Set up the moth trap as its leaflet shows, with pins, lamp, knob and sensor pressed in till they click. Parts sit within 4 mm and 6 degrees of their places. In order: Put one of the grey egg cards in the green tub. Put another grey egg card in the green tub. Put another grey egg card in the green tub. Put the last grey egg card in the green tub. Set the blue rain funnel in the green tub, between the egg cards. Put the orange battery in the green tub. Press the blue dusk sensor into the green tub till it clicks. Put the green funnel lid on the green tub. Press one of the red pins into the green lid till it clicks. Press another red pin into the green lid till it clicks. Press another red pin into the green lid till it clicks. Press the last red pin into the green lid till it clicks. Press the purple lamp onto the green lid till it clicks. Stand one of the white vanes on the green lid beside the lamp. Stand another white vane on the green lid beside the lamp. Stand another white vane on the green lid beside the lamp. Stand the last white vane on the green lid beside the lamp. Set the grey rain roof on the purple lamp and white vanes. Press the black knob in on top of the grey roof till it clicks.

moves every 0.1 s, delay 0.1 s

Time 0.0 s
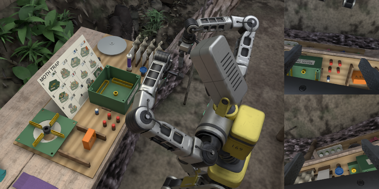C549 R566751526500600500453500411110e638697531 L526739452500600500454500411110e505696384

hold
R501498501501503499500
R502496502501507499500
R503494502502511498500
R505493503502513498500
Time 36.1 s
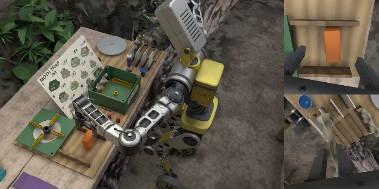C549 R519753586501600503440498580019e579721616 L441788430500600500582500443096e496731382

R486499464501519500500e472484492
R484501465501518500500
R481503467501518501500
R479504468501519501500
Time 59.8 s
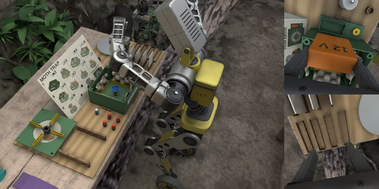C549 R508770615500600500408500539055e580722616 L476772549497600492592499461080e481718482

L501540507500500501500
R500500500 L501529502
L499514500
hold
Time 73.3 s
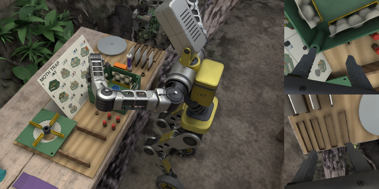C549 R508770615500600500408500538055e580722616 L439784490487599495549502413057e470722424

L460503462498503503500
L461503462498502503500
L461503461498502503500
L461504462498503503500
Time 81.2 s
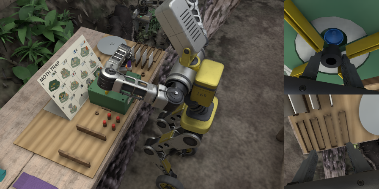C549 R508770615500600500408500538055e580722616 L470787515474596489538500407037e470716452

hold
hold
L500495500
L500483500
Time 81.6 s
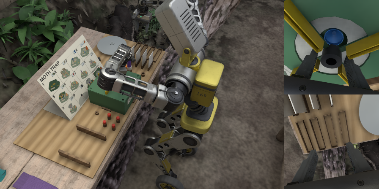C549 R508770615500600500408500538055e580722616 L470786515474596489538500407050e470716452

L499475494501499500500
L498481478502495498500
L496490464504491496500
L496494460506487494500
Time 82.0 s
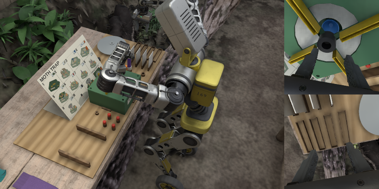C549 R508770615500600500408500538055e580722616 L468778506478597491544502410050e470713441

L497495461506485494494
L497496462505484493500
L496498462505484493495e511505455
L496503462505485493500
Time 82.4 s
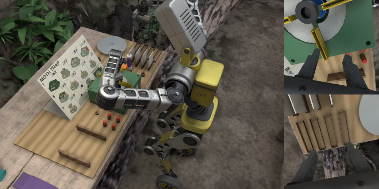C549 R508770615500600500408500538055e580722616 L466777489489599496564504424039e473715420

L497511463504485493497
L497524465503486493500
L497536470502490495500
L497544479501495497500
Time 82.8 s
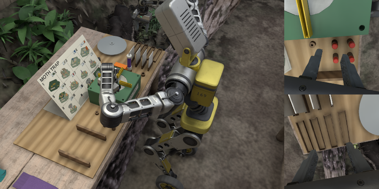C549 R508770615500600500408500538055e580722616 L465786474499600500578500438036e478723404

L498545488
L499538494e499511499
L500526497
L500512499
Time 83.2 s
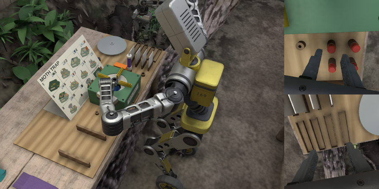C549 R508770615500600500408500538055e580723616 L464803471500600500579500439036e478729402

L500504500
hold
hold
L500507501
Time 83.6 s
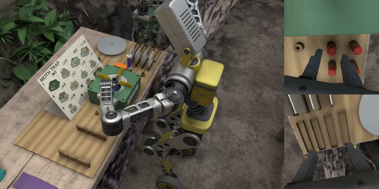C549 R508770615500600500408500538055e580723616 L464804471500600500579500439036e478729403

L500515501
L500517500
L499514500
L500509500
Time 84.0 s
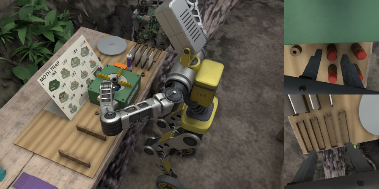C549 R508770615500600500408500538055e580723616 L464810471500600500579500439036e477732404

L500503500
hold
L500500500500500500464
L500500500
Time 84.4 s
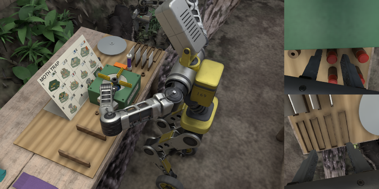C549 R508770615500600500408500538055e580723616 L464811471500600500579500439035e476732404

hold
hold
L500497500
L500484500
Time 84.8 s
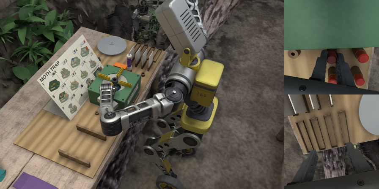C549 R508770615500600500408500538055e580723616 L464810471500600500579500439018e476732404

L500469501
L500457503
L499450505e503479499
L498448511e499478507
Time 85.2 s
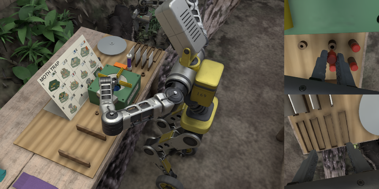C549 R508770615500600500408500538055e580722616 L464793472500600500579500439018e478726402

L498451519e495478515
L497457528
L495462536
L494472543
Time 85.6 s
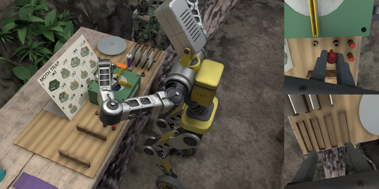C549 R508770615500600500408500538055e580723616 L463774484500600500579500439018e475717413

L493482549
L493492552
L493499553e492493551
L493504554
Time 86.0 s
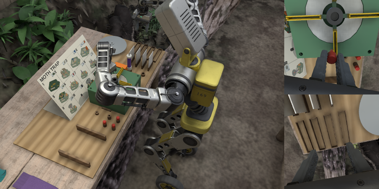C549 R508770615500600500408500538055e580722616 L460769506501600499579499439018e470713435

L493506554
L492508553
L492510552
L492512552
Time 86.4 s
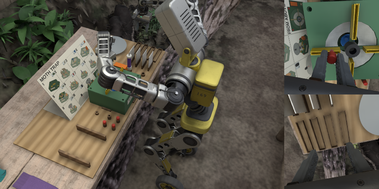C549 R508770615500600500408500538055e580722616 L458772529501600499579499439018e472715459

L493514550
L494515539
L495515525
L497510512
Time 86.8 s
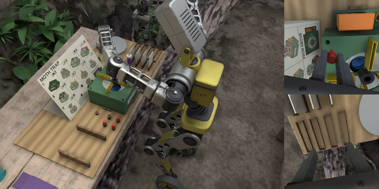C549 R508770615500600500408500538055e580722616 L457778547501600499579499439018e478721478

hold
L499501500
hold
hold
L499506500
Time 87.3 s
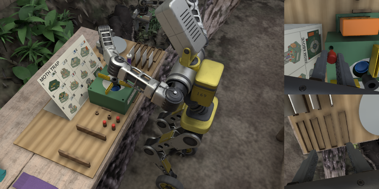C549 R508770615500600500408500538055e580722616 L456779548500600500579500439018e478722479

L499511500
L500512500
L500510500
L500511500
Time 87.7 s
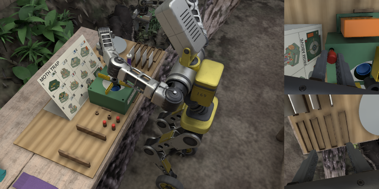C549 R508770615500600500408500538055e580722616 L456783548500600500579500439018e478725479

L500513500
L499516500
L499515500
L499514500
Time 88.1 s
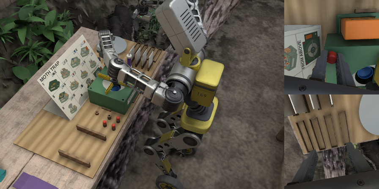C549 R508769615500600500408500538055e580722616 L456786548500600500579500439018e477727479

L499508500
L499504500
L499501500
L499500500
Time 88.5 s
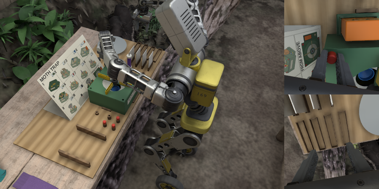C549 R508770615500600500408500538055e580723616 L456788548500600500579500439018e477727479

hold
hold
L499500500500499500511
hold
hold
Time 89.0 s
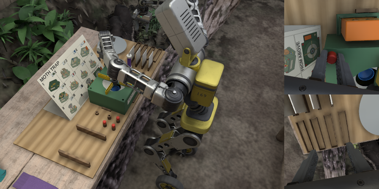C549 R508770615500600500408500538055e580722616 L456788548500600500579500439028e477727479

hold
L501492499
L501479498500501500500
L503475487
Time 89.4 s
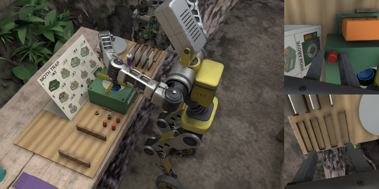C549 R508770615500600500408500538055e580722616 L456785547500600500579499439029e477725478

L508483469
L512491455
L514495449e487485445
L515497448500500500503
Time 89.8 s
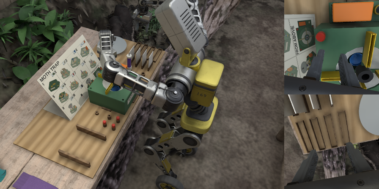C549 R508770615500600500408500538055e580722616 L460779533500600500579500439029e471718459

L515497448
L515498448499500499503
L515499448
L515501448500500499503
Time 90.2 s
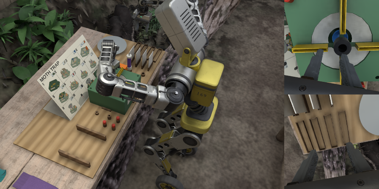C549 R508770615500600500408500538055e580722616 L465777510500600500579500439033e470715435

L514503448
L514506449e514503451
L514510450
L514516452
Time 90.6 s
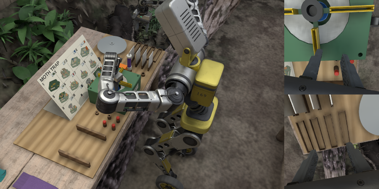C549 R508770615500600500408500538055e580722616 L471779488500600501579501439036e475717413

L513524454
L511533461
L508541471
L505541481
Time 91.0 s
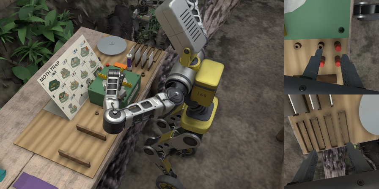C549 R508770615500600500408500538055e580722616 L475791469500600501579500439036e482726397

L503534490e502510496
L501522497
L500509500
hold
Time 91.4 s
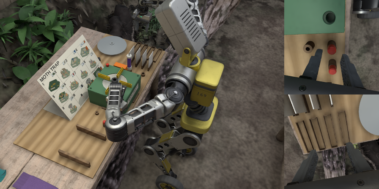C549 R508770615500600500408500538055e580722616 L476804465500600500579500438036e482729396

hold
L501507500
L501515501
L500517500
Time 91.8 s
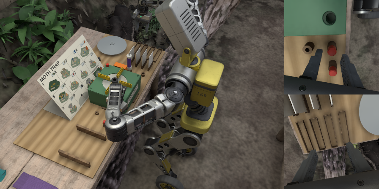C549 R508770615500600500408500538055e580722616 L477806466501600500579500439036e481731397

L500515500
L500509500
hold
hold
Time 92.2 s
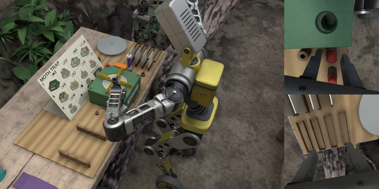C549 R508770615500600500408500538055e580722616 L477811466501600500579500439036e481732397

L500499500500500501464
hold
hold
hold
